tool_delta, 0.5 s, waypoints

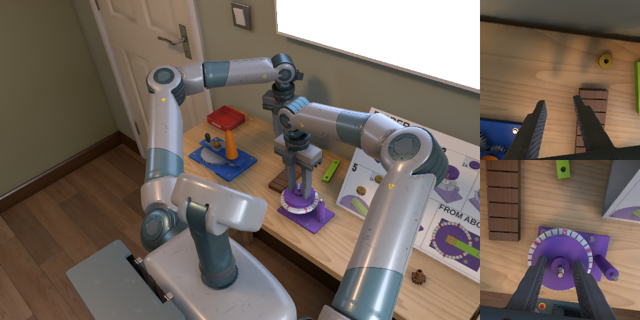R 72 863 892, 0 100 0, 70 0 -72, 42. L 55 864 1135, 0 100 0, 87 0 -50, 42. Camera 944, -7 63 77, 99 11 0

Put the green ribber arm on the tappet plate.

R500502483500500500500 L499503482
